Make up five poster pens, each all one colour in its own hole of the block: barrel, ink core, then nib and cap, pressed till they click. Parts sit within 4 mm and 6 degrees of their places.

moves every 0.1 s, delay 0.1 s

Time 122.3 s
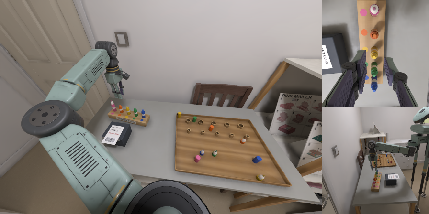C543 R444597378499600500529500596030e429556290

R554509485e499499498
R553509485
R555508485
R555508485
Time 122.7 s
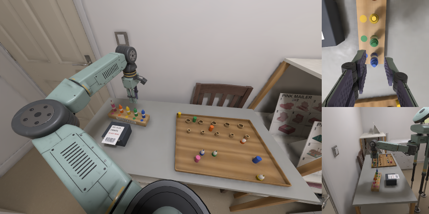C543 R467601371499600500529500596030e430555291

R554508485
R553507485
R555507484
R554508484
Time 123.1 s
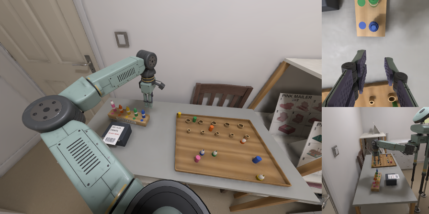C543 R490604364499600500529500596030e434554296

R553508485
R553507485e518505522
R553507485e521506524
R554508485
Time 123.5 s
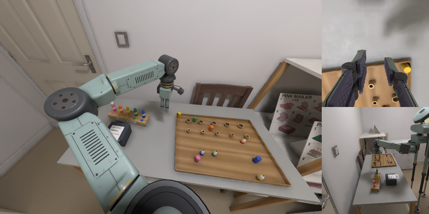C543 R512607357500600500529500596030e442555305

R553508485
R552507485
R552507485
R554507485
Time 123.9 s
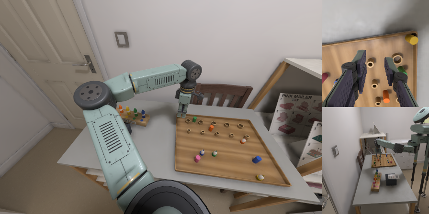C543 R535610351499600500529500596030e455554315

R553507485
R552507485
R552508485
R553507485
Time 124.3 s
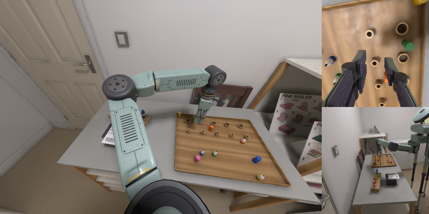C543 R558613344499600500529500596030e473554323

R554507485
R553507485
R554508484
R552507485
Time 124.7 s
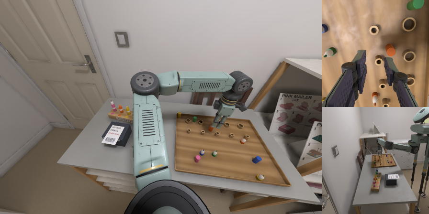C543 R581617337499600500529501596030e494555328

R552508485
R553509485
R552511485
R551512485
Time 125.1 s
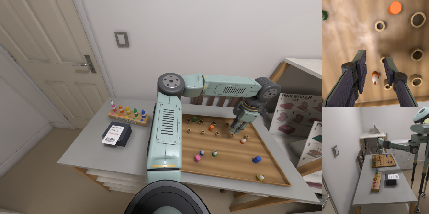C543 R603620331499600500529501596030e516557327

R540515489
R525515493
R511509498
hold
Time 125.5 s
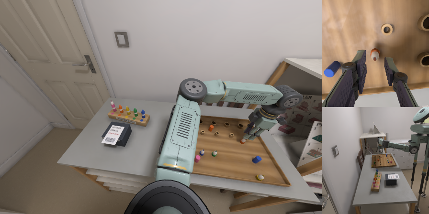C543 R618626326499600500529501596030e528561325

R500500500
hold
R500503500
R500516500
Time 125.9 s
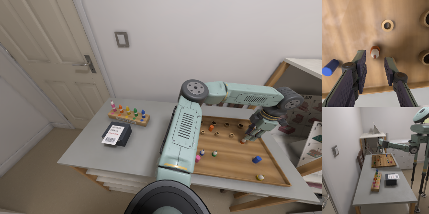C543 R618626326500600500529500596030e528561326

R500529499500500500492
R500529499
R500519499
R500508499
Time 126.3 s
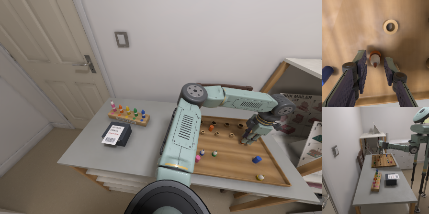C543 R618637326500600500529500596023e528566326

hold
hold
R500500500500500500486
hold
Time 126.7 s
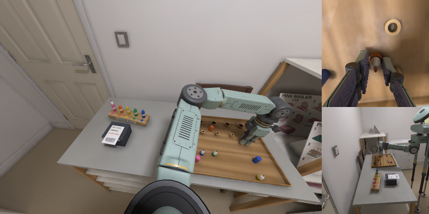C543 R618638326500600500529500596022e528567326

hold
hold
hold
hold
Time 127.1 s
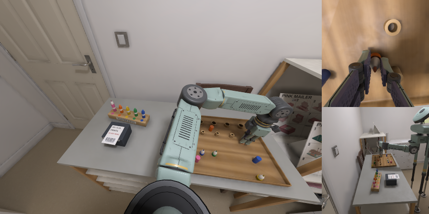C543 R618638326500600500529500596014e528567326

hold
hold
hold
hold
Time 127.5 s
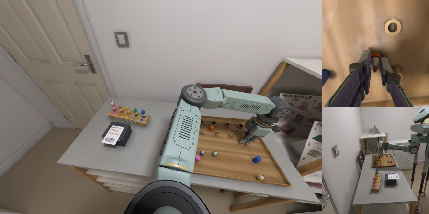C543 R618638326500600500529500596014e528567326

R497486501
R492472502
R479465506
R465467510
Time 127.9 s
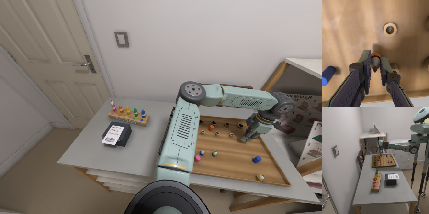C543 R614628327500600500529500596014e524562327

R454474514
R450482514
R448488515
R447492515
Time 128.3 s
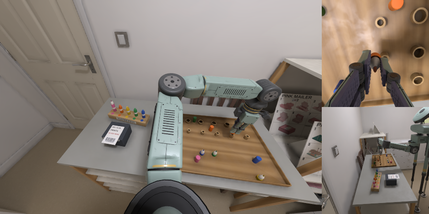C543 R594619333501600500529500596014e503556328

R446493516
R446494516
R445494516
R447494515
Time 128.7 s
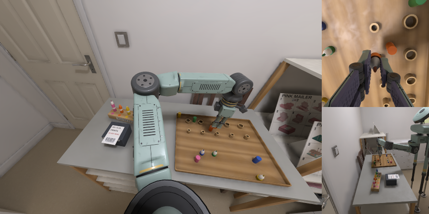C543 R571617340501600500529500596014e481554326

R446493515
R445493516
R446493516
R447494515
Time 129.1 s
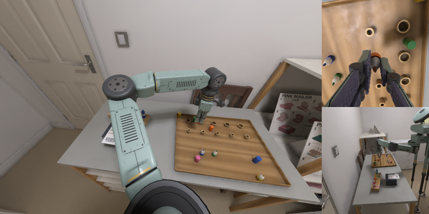C543 R548614347500600500529500596014e461554318

R446494515
R446494516
R446494516
R447493516
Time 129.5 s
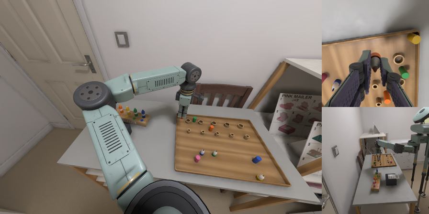C543 R524611353500600500529500596014e446555309

R447493515
R446493516
R446494516
R447494515
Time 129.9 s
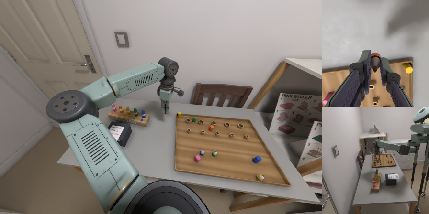C543 R502608360500600500529500596014e436557299

R446493515
R446493515
R446493516
R446494516
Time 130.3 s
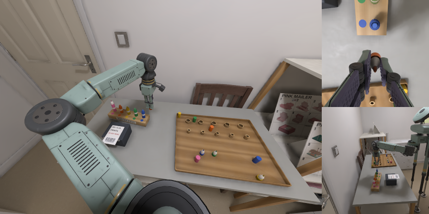C543 R479605367501600500529500596014e430558292

R446494516
R446494515
R447493515
R446494516
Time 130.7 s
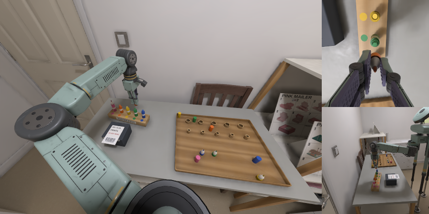C543 R455602374501600499529500596014e428559290

R448495516
R448497515
R457501512
R471505509
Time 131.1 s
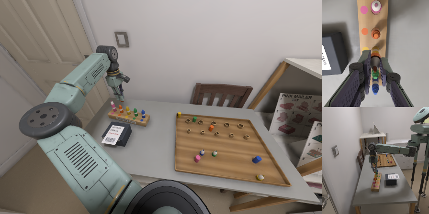C543 R434601380501600499529500596014e429559292

R486504505
hold
hold
hold
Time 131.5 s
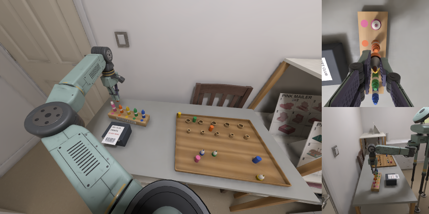C543 R431602381500600500529500596014e429560293

R500500501
R500505501
R500513501501500499500
R500521500
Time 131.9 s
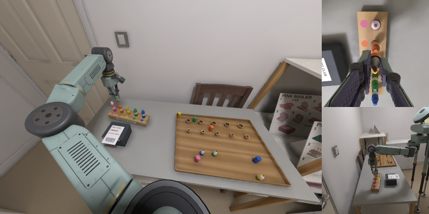C543 R431605381500600500529500596014e429561292

R500526500
R501525501
R501520500
R500514500
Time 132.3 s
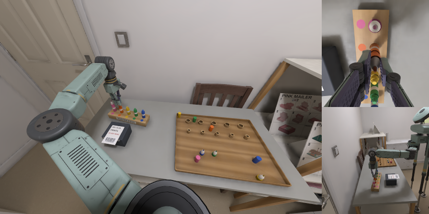C543 R431615381501600501529499596014e427566291

R500510500
R500510500
R500513500
R499515500
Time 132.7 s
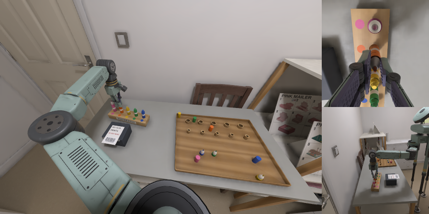C542 R431616382500600501529499596014e426567292

hold
hold
R500509501
R500504500
R500502500
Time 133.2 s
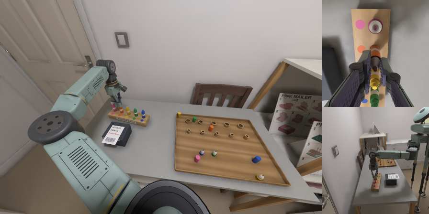C543 R431616381500600501529499596014e427567292

R500502500500500499516
hold
hold
hold
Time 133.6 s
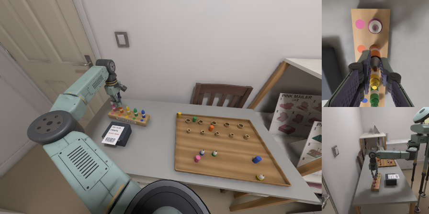C543 R431616381501600501529499596022e427567291

R500502500
hold
hold
hold
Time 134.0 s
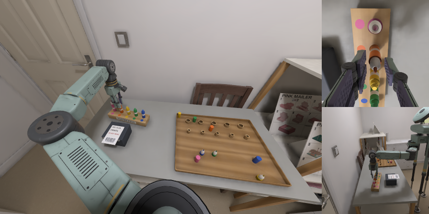C543 R431616381501600501529499596030e427567291

hold
R500486500
R501472500
R507462496
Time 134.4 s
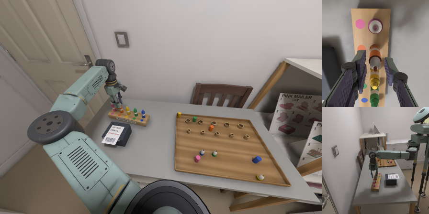C543 R431613381501600501529499596030e427564291

R515462492500501500494
R529474484500506501500
R542490477499511501500
R548501474499513500500
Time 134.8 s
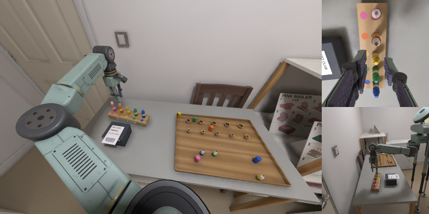C543 R440600376500600501535499594024e426558287

R548504474499514499500
R548506475500514499500
R550507474499514500500
R549507474499514500500
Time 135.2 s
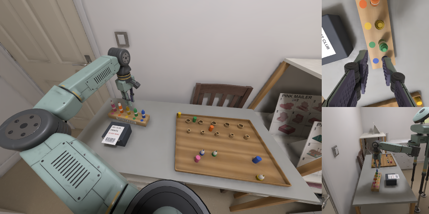C543 R460601365500600501553499585024e424558284

R549507474499514499500
R549508474499514499500
R548507475500514499500
R549507475500514499500
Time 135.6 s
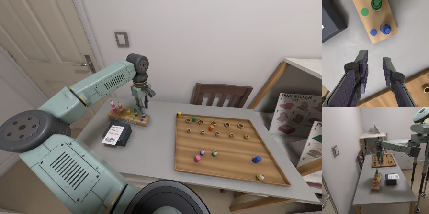C543 R481604354500600501569500573024e425559285

R549507474499514500500
R549507474499514500500
R549507474499514499500
R548506474500514499500
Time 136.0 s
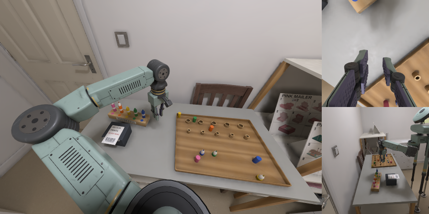C543 R501607343499600501582500557024e429559292

R548506475500514499500
R550507474499514499500
R548507475499514500500
R548507474500514500500
